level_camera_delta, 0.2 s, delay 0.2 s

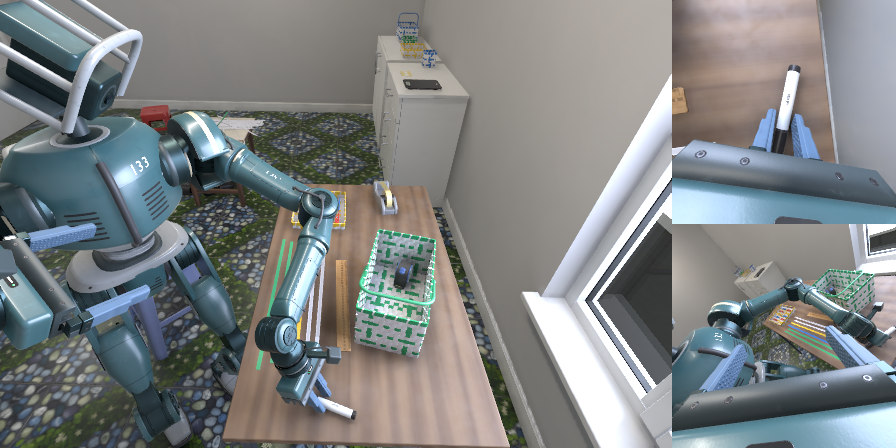R -293 331 326, 46 36 81, 72 38 -57, 110. L -21 749 342, 39 91 -14, -36 1 -93, 23. Camera 770, 1 63 78, 100 -1 0

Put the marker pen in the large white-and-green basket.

L502504499500500500478
